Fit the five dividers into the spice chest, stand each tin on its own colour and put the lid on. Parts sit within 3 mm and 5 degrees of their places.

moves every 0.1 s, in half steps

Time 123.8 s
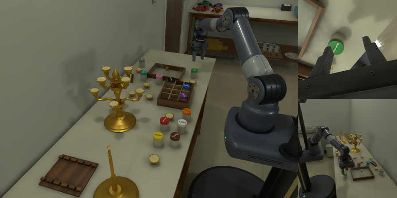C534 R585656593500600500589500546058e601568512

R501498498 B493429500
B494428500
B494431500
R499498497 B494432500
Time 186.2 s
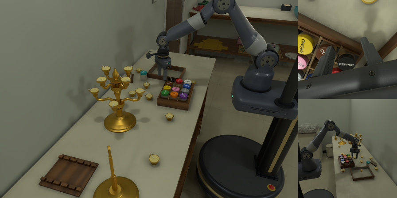C534 R519661542500600500454500589051e587554530

R414500597
R414500595
R421502589
R431506576
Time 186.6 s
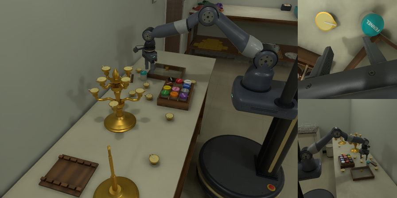C534 R500662563499600499454501589058e576572540

R450510555
R469514535
R487506516
R496502505499500502500
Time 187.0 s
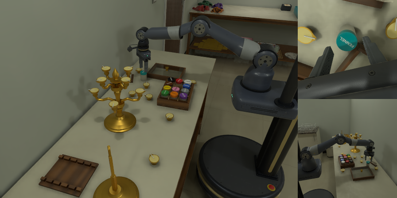C534 R492665572499600499454500589058e571586545

hold
hold
R499516497
R497534497
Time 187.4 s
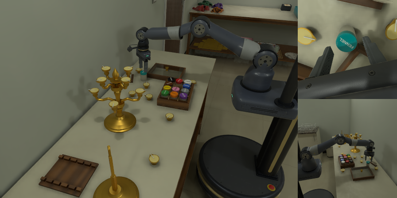C534 R492666572499600499454500589058e571587545

R499538497
R501530498502500501476
R503516499
hold
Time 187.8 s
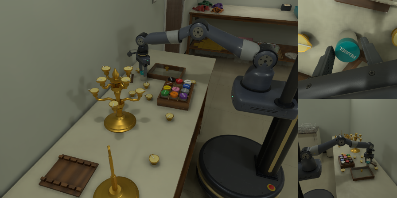C534 R492673571499600500454500589047e569590545

R502498501
hold
hold
R502494501500500500491
R503476499
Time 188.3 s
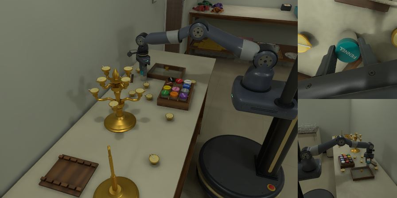C534 R492673571499600500454500589042e569590545

R505452498
R516424487
R532410474
R555418453
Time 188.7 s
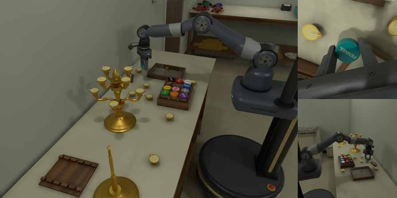C534 R494661569498600500454499589041e574578543

R574438439498500499500
R585462428
R586480425
R589492424
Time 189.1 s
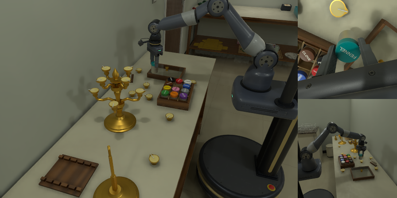C534 R512649553498600499454500589041e587555534

R592496421
R592500423
R588500426
R581500433
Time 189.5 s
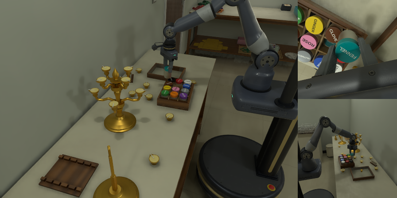C534 R531649536498600499454500589041e601542525

R569502441
R552504456
R535504471
R516502487
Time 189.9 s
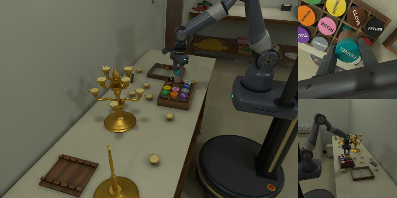C534 R543650526498600499454500589041e608537521

hold
R501498503
hold
R502498501
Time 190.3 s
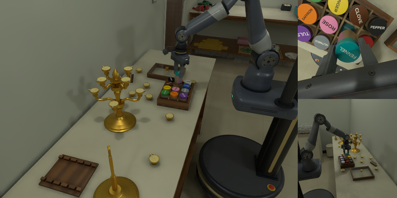C534 R543650526499600499454500589041e609537521

hold
R502510501
R501528503
R501544503
R502552501499500502500
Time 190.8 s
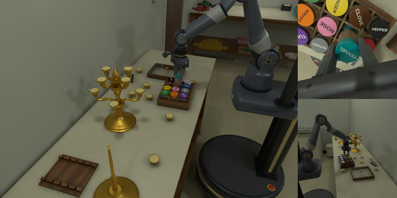C534 R543654526499600499454500589041e605539521

R502556501
R500556500
R500546500
R502532501
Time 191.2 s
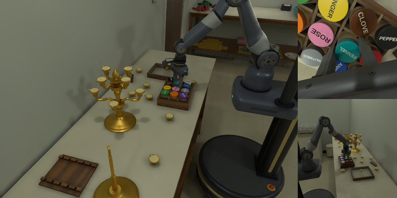C534 R543668526498600499454500589041e598544522

R502518501
R502506501
hold
hold
R502502501500500500510
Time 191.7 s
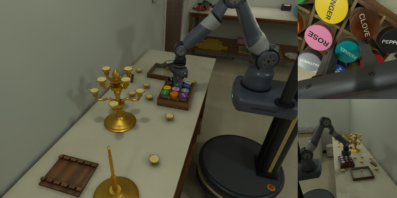C534 R543670526498600499454500589041e597545522

hold
hold
hold
R504484501
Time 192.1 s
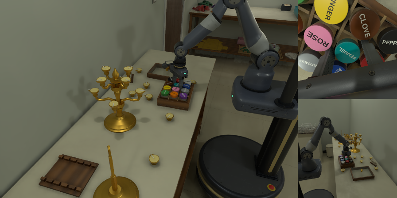C534 R543670526498600499454500589051e596545522

R504462501
R498454527
R488464573
R482478609501502498500
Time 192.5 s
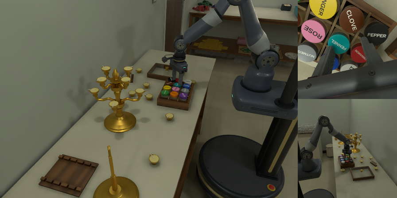C534 R542662533498600499454500589051e601542525

R482490620501504498500
R483498623500506500489
R482500624500506500500
R482500624503504499500
